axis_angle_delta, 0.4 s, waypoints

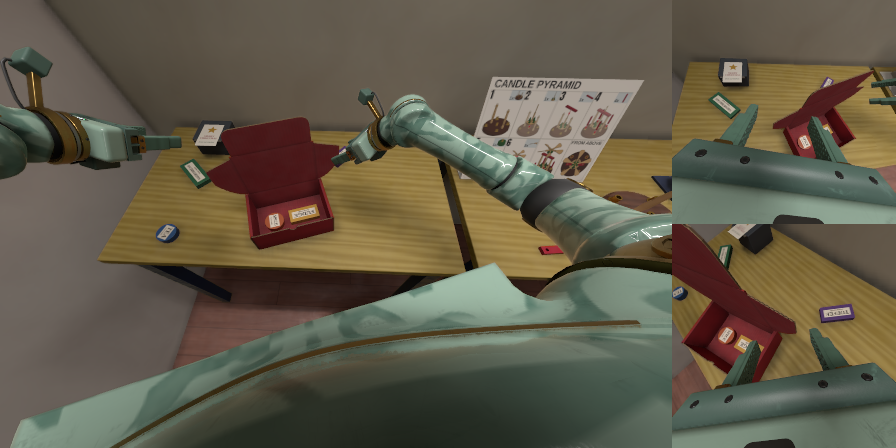R 545 -181 990, 55 42 -72, 60 -80 0, 70. L 545 201 1130, 65 -44 -62, -58 -82 -2, 70. Base. Camera 109 -20 1417, 47 -15 -87, -30 -95 0

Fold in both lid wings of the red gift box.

right position: 0.0 0.0 0.0
left position: -2.2 0.3 -2.1; rotation: 0.40 0.83 -0.39 9.0
base: 0.0 0.0 0.0
